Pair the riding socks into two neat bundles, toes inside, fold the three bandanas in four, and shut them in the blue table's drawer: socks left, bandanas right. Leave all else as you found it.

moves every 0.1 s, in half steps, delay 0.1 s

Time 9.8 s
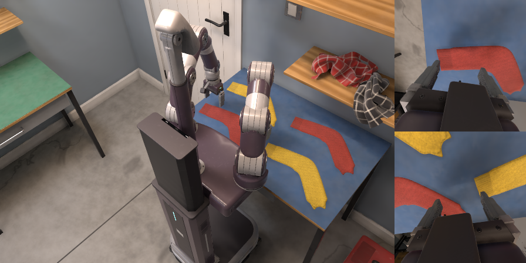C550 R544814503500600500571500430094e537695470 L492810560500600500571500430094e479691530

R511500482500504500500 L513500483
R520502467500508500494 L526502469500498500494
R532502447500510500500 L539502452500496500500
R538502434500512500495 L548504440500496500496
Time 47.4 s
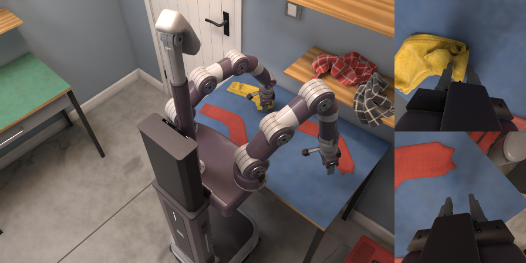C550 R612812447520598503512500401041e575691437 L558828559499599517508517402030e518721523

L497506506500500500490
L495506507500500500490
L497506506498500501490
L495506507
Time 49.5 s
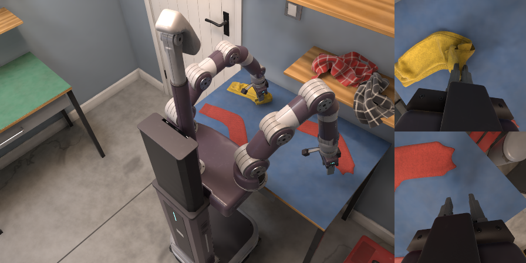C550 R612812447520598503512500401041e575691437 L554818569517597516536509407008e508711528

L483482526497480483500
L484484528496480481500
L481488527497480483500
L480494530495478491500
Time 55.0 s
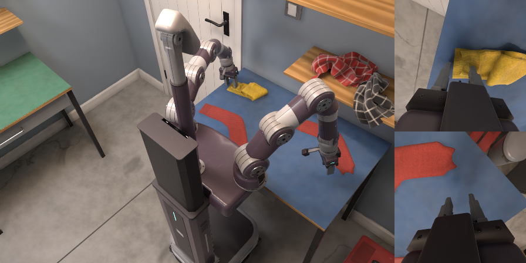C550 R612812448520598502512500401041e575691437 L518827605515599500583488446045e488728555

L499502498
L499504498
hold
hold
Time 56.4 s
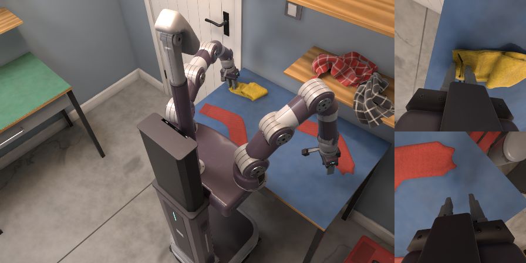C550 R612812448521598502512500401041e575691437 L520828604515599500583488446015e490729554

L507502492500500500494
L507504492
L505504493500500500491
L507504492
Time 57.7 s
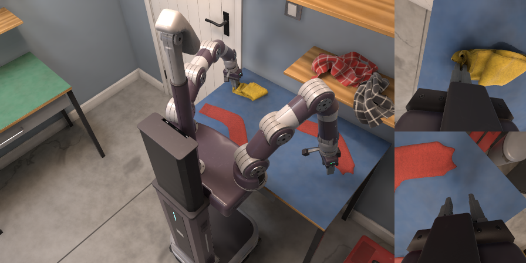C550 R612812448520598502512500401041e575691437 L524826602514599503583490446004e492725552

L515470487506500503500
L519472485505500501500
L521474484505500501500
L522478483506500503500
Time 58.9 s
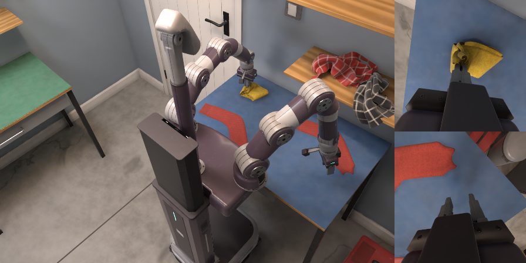C550 R612812447520598502512500401041e575691437 L540816591502598518583508445004e504716538

L521518484506500510500
L515522487506500510500
L510520490505500509500
L505518493504500507500
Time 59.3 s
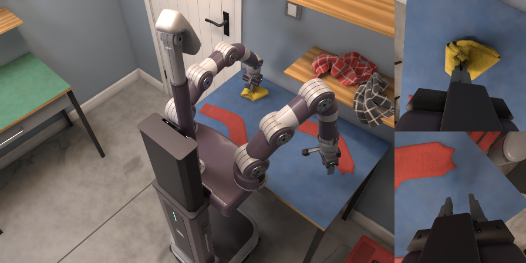C550 R612812447520598502512500401041e575691437 L544820588494597522582517446004e510721536

L502512496
L501508497501500502500
hold
L497500499
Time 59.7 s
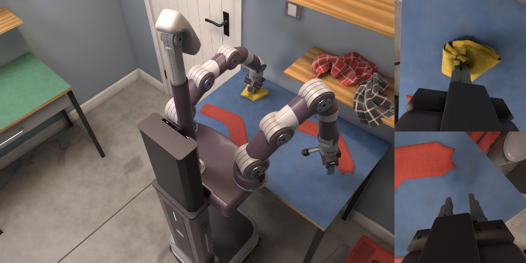C550 R612812447520598503512500401041e575691437 L545823587492597524582520446004e511723536

hold
L497500499500500500514
L499500498499500498504
L501500497499500498517
L504498495499500498500
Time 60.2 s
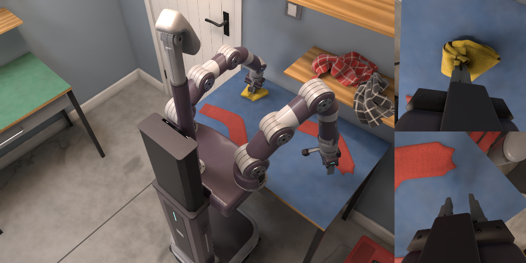C550 R612812447520598503512500401041e575691437 L545822587492597524582520446004e511723536

L508496491498500497526
L512496489
L515496489498500497500
L520494486497500495500
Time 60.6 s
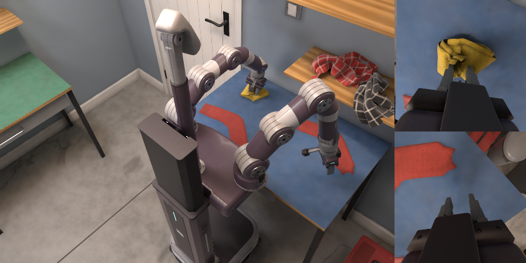C550 R612812447520598502512500401041e575691437 L548822585494597523583517446030e512723535

L522492483496500493500
L525490483498502492500
L523490484498502492503
L522490485499500494500
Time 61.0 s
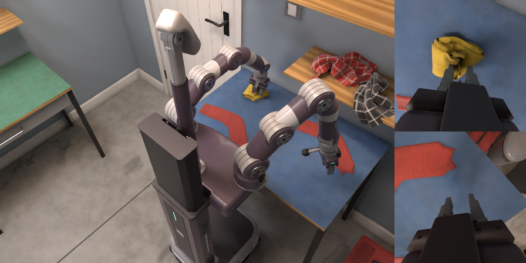C550 R612812447520598502512500401041e575691437 L553820582499598521583512445033e513722533

L518490487500500493500
L513490490500500493500
L508492493
hold
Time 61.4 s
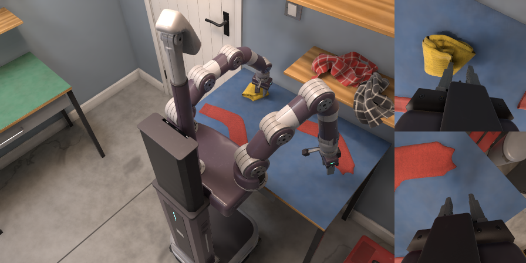C550 R612812447520598503512500401041e575691437 L557819580503598521583509445033e513720532

L499498498
hold
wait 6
R502500503501500497500 L495498480502500496505
R506500506502502496500 L493498456506500490503
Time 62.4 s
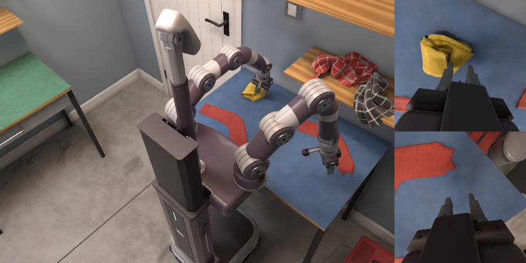C550 R612812448521598503512500401041e575691437 L557819579503598521583509446033e513719531

R512500509503504494500 L494498434508500486500
R518502511505504493500 L500498419512502484500
R520504511505504493500 L506500418512502484500
R522506510504504491500 L517502421512500484504
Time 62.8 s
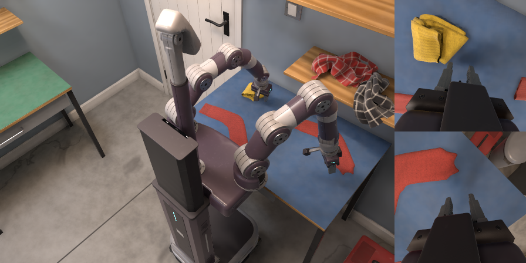C550 R616813450525597505509502400041e574694437 L557819564514595529584504445036e512711520

R522508510504502491500 L529504430510500485500
R522508510505502493500 L538504439508500486500
R527508510 L548506442503500489500
R530510508 L555508443500500493500
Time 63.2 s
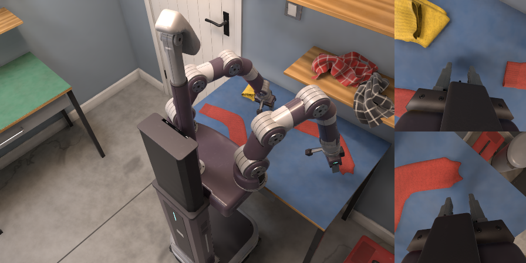C550 R621815452530595507508505400041e575699437 L565820550524590536584499445040e512715509

R534514506 L558510444499500494500
R536516502 L560508444499500494500
R536514502 L560506447499500494500
R537514504 L558506453
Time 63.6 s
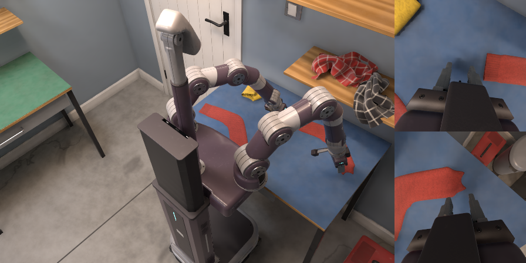C550 R629819453530595507508505400041e583702439 L578822538527589535584496446040e518720502

R533514504 L561504465
R530512504 L559504478
R523508503 L545502486
R515506503 L530500492501502497500
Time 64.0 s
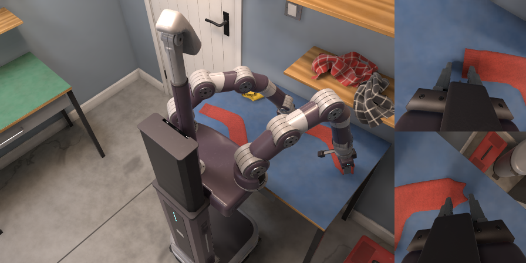C550 R636823454530595507508505400041e588706440 L592823531528589535584495446040e525726499

L514498496
hold
L497498499
hold
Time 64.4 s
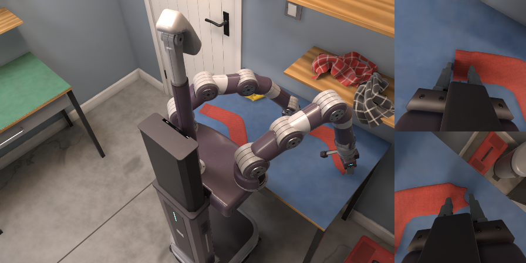C550 R638823454530595507508505400041e589707440 L595823530529589535583494445040e526727499

hold
hold
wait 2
R494498501
hold
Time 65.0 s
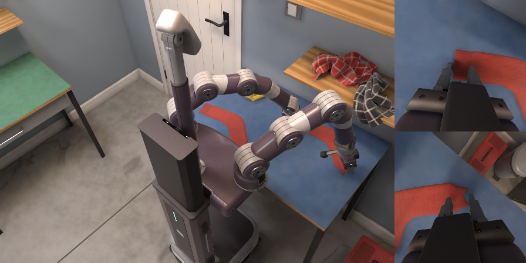C550 R638823455530595507508505400041e589707440 L595823530529589535583494445040e526727499

hold
hold
R498502501 L499502503
R499512503 L502510503
R499522503 L502512503500498500500
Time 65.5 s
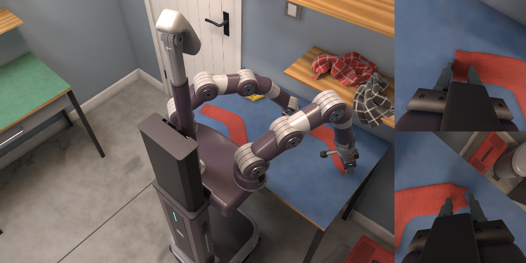C550 R638825455530595507508505400041e589708440 L595825530529589535583494445040e526728499

R501524502 L502508503
R501520502 L501504502
R498510501
R497502499500500500500 L496496500
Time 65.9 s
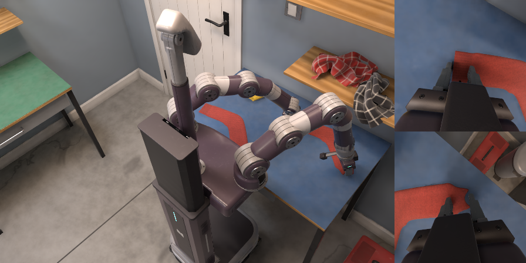C550 R638828455530595507508505400041e590711440 L596826531529589535584495446040e527730499

hold
L497498499
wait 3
R498500501 L498500501
R498502501
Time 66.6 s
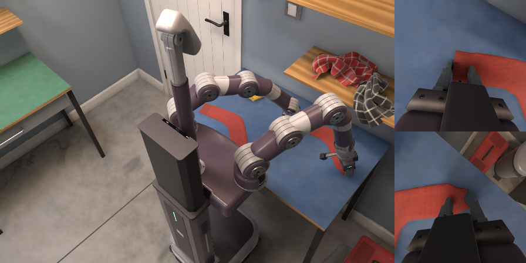C550 R638828455530595507508505400041e591711441 L596826531529589535584494446040e527730499

R498502501 L498502501
R498504501
L501500502
L501500502
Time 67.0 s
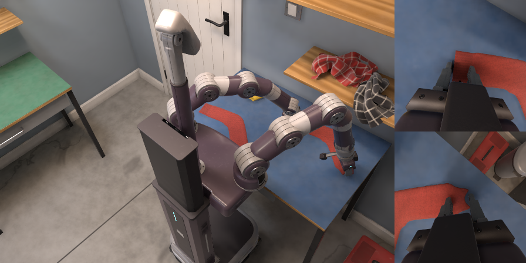C550 R638828455530595507508505400041e591711441 L596827531529589535584494446040e527731499

L498502501
L498502501
hold
hold
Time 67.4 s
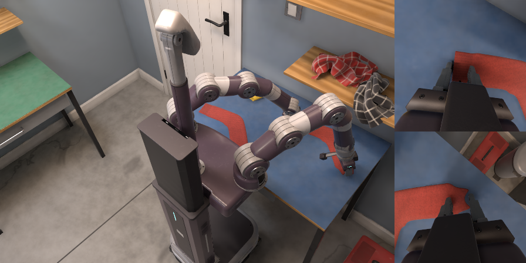C550 R638828455530595507508505400041e591711441 L596827531529589536584494446040e527731499

hold
L499504503
hold
R498502501500500500493 L499502503500500500493
R498504504 L502502499
R499504505500500500490 L503502498500500500490
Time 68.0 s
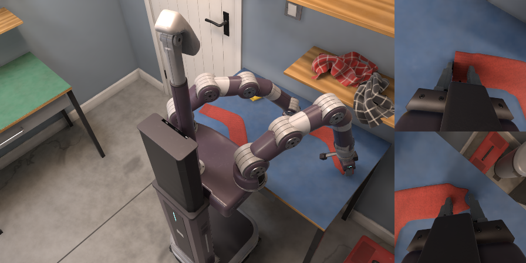C550 R638828455530595507508505400034e591711441 L596827531529589535584495446034e528731499

R498502508500500500490 L505502497500500500490
R499504505500500500495 L505502497500500500495
R500504507 L506504494
R499504505500500500492 L504504495500500500492
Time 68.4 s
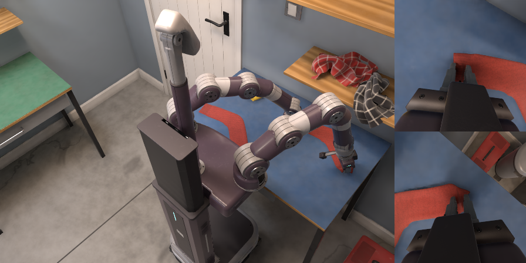C550 R638828457530595507508505400019e590712442 L597827531528589535584495446018e528732499

R498504508 L504504495
R497504506500500500497 L502504496500500500497
R498504508 L505504497
R498504508498500501495 L504506495500500500495
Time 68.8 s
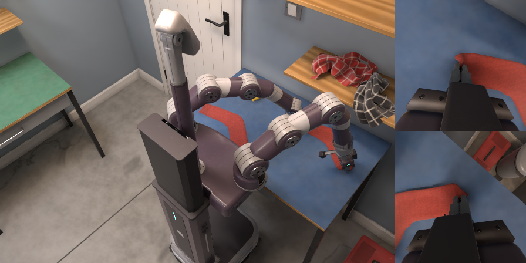C550 R638828458530595508508505400005e590712442 L599827530529589535584495446006e529733498

R498504508 L504504495
R498506508 L504504495
hold
R498504504
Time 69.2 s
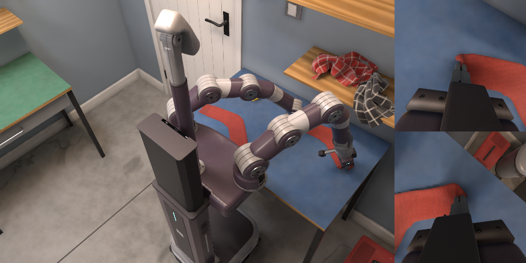C550 R638828459530595507508504400002e590712443 L600827529528589536584495446003e529734498

hold
hold
R488492491500500500500 L490494487501502502500
R475478477496500500500 L477484476502502503500
R459462466493502500500 L461468465503500505500
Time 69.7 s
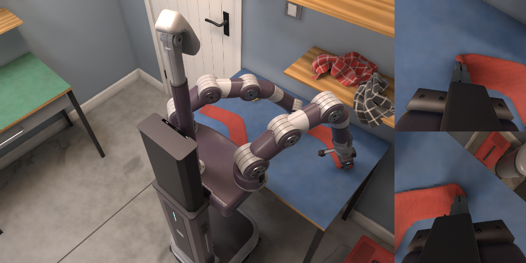C550 R636827458530595506508504400002e587710442 L599826528528589536584496445003e528731496

R445452460494502501500 L446456459501500506500
R435450459498500504500 L435454459498500508500
R430456462499500505500 L431456464495500507500
R427460470497500506500 L428458472494500506500
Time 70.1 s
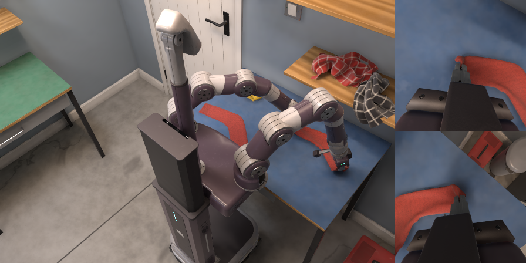C550 R625817450529596504508501400002e577699437 L587818519525590536583499445003e521717492

R427460478497500506500 L426458480494500506500
R427460486500500507500 L429458490492498507500
R430462494500500507500 L432460498492498507500
R427462505500500507500 L429460509492500507500
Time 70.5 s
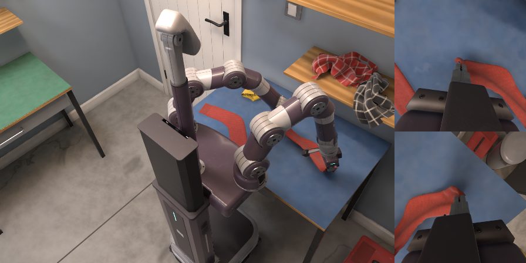C550 R610808446526597503507501400002e567688434 L573809515522592532584499445003e510705491

R423462515500500507500 L424458516492500507500
R418462522500500507500 L421460523492500507500
R418464529500500507500 L420464530492500507500
R420470537500500507500 L422468536492498507500
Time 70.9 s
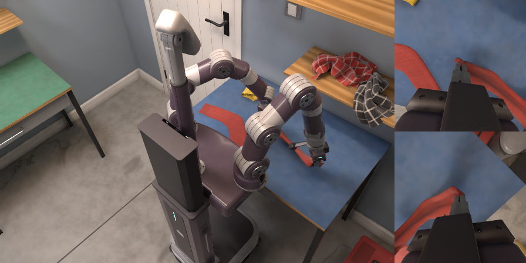C550 R595800449522598502507501400002e554679435 L557800519519595526583498445003e498694494

R423478542500500507500e447482508 L426472543495498507500
R430486547500500507500 L431482549495500507500
R437492550 L438488552496500505500
R440496556501500506500 L442492556498500504500
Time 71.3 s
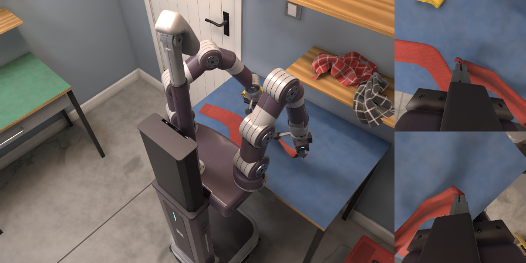C550 R579795458518598501507500400002e544677437 L541796528515597521583499445003e489688499

R442496559 L444494560
R443496561501498506500 L444496563499498503500
R442498564 L444496563499498503500
R440498565 L445496564499500503500
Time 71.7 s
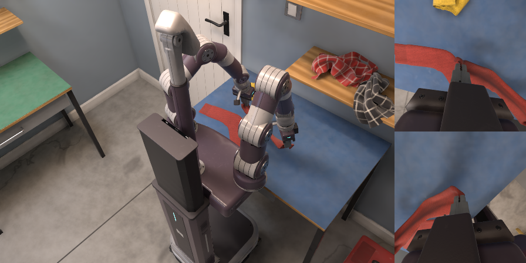C550 R567794471516599501507500400002e539677442 L529795541514597519584499445003e484686505

R442498564500500504500 L443496565499500503500
R443498565501500506500 L444498567499500503500
R443498565 L444498567499500503500
R445500564502500503500 L446498566
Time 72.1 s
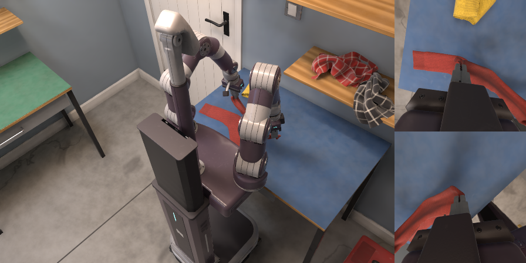C550 R555794485514599501507500400002e534679450 L517795555513598517583498445003e480686512

R445502564502500503500 L446500566
R447504565 L448504567
R450508566 L450508566
R454512561 L455510563
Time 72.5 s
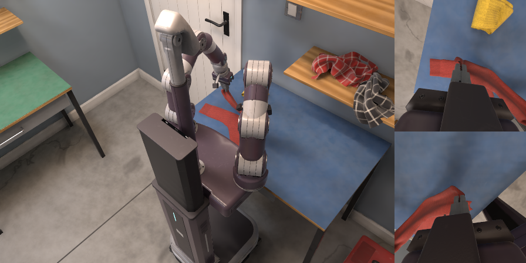C550 R544794499513599501507500400002e530682458 L506796569513598517583498445003e476688520

R460512555 L463512556
R470510540 L473508541
R481506527 L481504527
R491502512 L489502513501500502500
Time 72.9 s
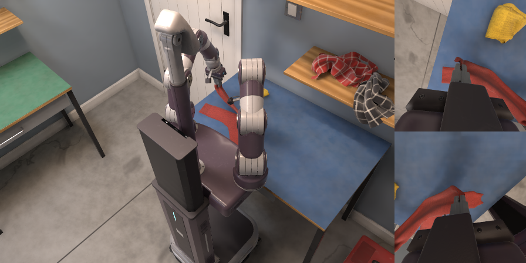C550 R537797510513599501507500400003e527686465 L499798579513598517583499445003e474691526

R497500502
hold
hold
hold
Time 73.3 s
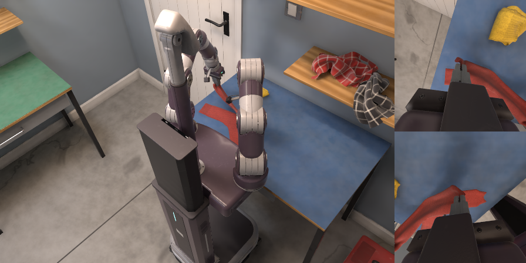C550 R536797511512599502507501400003e527687466 L498799581512598517583499445003e474691527

hold
R502498496 L501496497
R503498494 L501496495
R501500495
L501498497
hold
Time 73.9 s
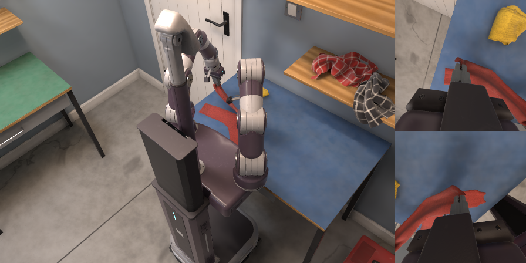C550 R536798511512599502507501400003e527687466 L498798580512598517583499445003e474691526

hold
hold
R496506493 L496504493
R489514488 L489512488
R484522484498498501500 L484520484501498502500
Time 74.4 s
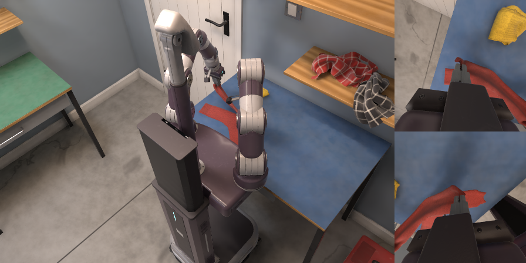C550 R535799510512599501507501400003e527687466 L498799580512598517583499445003e474692527

R480528481 L480524481
R480532481 L480528481
R480532481 L478528482
R479532480 L478530482
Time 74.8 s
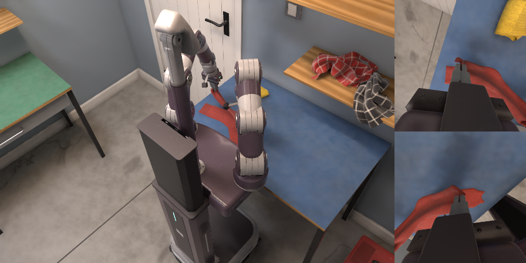C550 R532804507512599501508500400003e525689468 L494805577511598517584500445003e474693527

R479532480 L479532480
R479532480 L478532478
R481532479 L478530478
R483532478 L480530477
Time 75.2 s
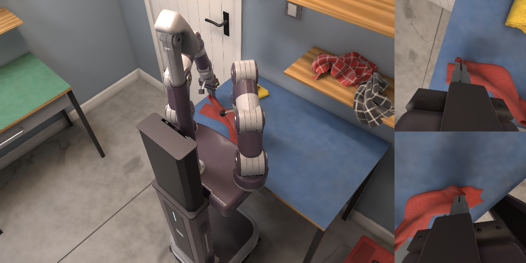C550 R527813503512599501508500400002e522694472 L489813573512598517584500445003e472697529

R482532476 L482530476
R482530476 L482530476
R482528476 L482528476
R483526478 L482526476
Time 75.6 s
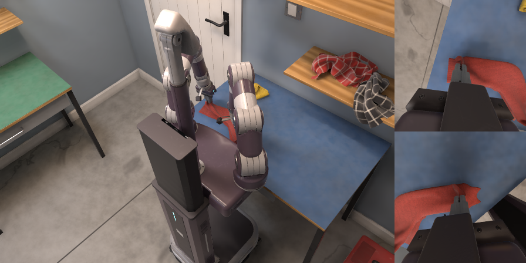C550 R523819499512599501508500400002e519697474 L485819569512598517584500445003e471701529

R485522478 L483522478
R489516481 L487516482
R492510486 L493510488
R495506491 L496504493
